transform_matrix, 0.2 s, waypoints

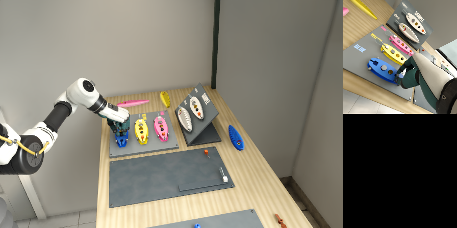R 492 -357 36, 0 0 -100, 25 -97 0, 2, tips 15 34 124, 16 56 126, 6 45 65, -10 42 57, -22 41 52. Base. Camera -338 -632 646, 84 8 -53, 8 -100 -4
matrix: 0.968 0.252 -0.005 0.492 0.252 -0.968 -0.002 -0.357 -0.005 0.000 -1.000 0.036; gripper: 0.002; thumb: 0.015 0.034 0.124; index: 0.016 0.056 0.126; middle: 0.006 0.045 0.065; ring: -0.010 0.042 0.057; little: -0.022 0.041 0.052
base: 0.000 0.000 0.000

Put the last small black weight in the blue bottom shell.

matrix: 0.970 0.244 0.001 0.492 0.244 -0.970 0.002 -0.357 0.002 -0.002 -1.000 0.036; gripper: 0.003; thumb: 0.015 0.032 0.124; index: 0.016 0.059 0.126; little: -0.021 0.040 0.053
base: 0.000 0.000 0.001
